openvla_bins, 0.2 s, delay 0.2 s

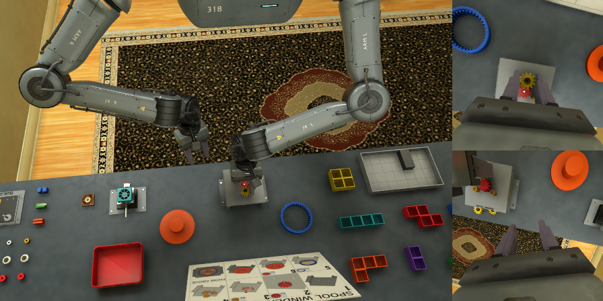R -91 18 1106, 13 67 73, -88 41 -23, 44. L 63 131 1118, 3 73 68, -99 9 -6, 32. Base. Camera 1942, 1 -45 -89

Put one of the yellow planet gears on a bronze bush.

128 128 128 128 128 128 121 128 129 129 128 128 128 31 128 128 128
